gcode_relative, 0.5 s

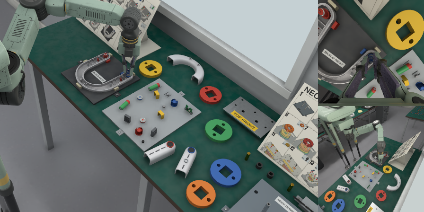R 724 -11 52, 0 0 -100, 75 -66 0, 12. Base. Camera -10 -937 1093, 49 48 -73, 77 -63 10

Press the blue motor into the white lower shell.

G91 G1 X0.1 Y0.1 Z-17.1 A0.0 B0.0 C0.0 S0.2
